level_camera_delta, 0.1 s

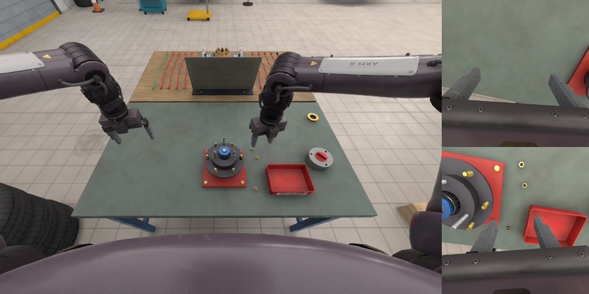R 158 488 362, 1 100 0, 97 -1 25, 58. L -321 468 365, 0 100 0, 98 0 18, 110. Base. Head 0 55. Camera 684, 0 82 57, 100 0 0

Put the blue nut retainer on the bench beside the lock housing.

R439489496500509500500 L500500500 B500500500 E501500
